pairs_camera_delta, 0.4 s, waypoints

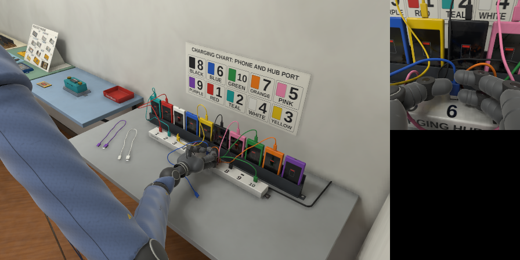R 55 91 1237, 56 -31 77, 82 33 -46, 5, tips 0 -16 159, 15 8 162, -15 15 160. Base. Camera 1661, 1 -84 -54

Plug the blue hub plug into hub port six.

position x=+0 y=+0 z=+0 rotation rx=+0.0 ry=+0.2 rz=+0.1 grip=-5 thumb thumb_x=+0 thumb_y=+11 thumb_z=-6 index index_x=+0 index_y=-10 index_z=-7 middle middle_x=+0 middle_y=-9 middle_z=-4 | base forward=+0 left=+0 turn_left=+0.0
